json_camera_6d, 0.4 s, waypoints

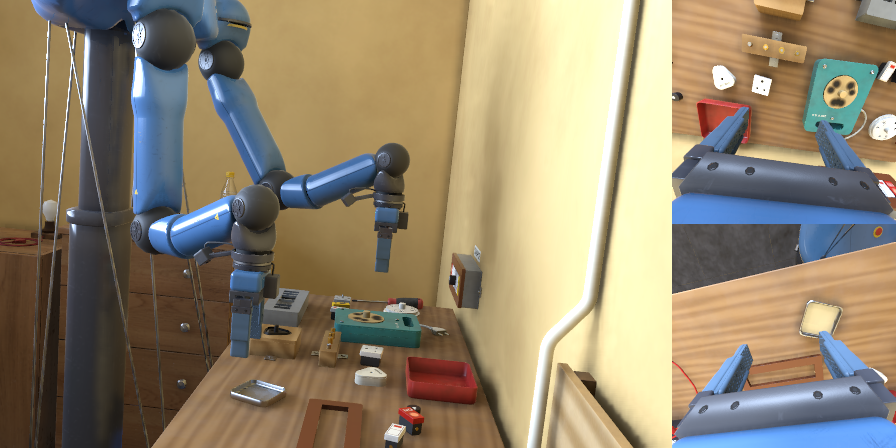R -149 193 1151, -9 99 14, 9 -13 99, 94. L 102 83 1510, -9 99 14, 9 -13 99, 94. Base. Camera 489, 9 -99 -14
{"right": {"position": [-0.149, 0.193, 1.151], "rotation": [-0.992, -0.097, 0.075, 0.087, -0.128, 0.988], "gripper": 0.094}, "left": {"position": [0.102, 0.083, 1.510], "rotation": [-0.993, -0.097, 0.074, 0.086, -0.128, 0.988], "gripper": 0.094}, "base": [0.000, 0.000, 0.000]}

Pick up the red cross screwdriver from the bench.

{"right": {"position": [-0.148, 0.194, 1.151], "rotation": [-0.992, -0.097, 0.075, 0.087, -0.128, 0.988], "gripper": 0.094}, "left": {"position": [0.104, 0.094, 1.536], "rotation": [-0.993, -0.098, 0.074, 0.086, -0.128, 0.988], "gripper": 0.054}, "base": [0.000, 0.000, 0.000]}
